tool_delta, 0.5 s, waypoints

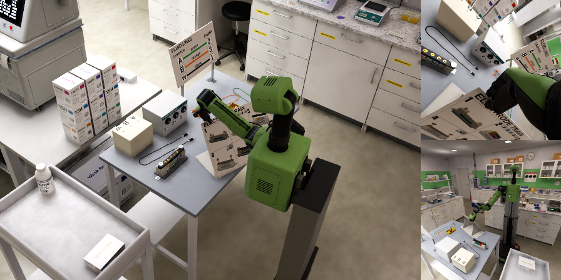R 39 1443 1688, 43 90 5, -53 21 82, 0, tips 15 38 124, 24 50 125, 6 53 125, -10 40 61. Base. Camera 2586, 2 68 73, 100 -3 0

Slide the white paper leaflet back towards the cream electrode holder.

R557475482495506487500t503516494i497493497m500491496r500502495 B500500500
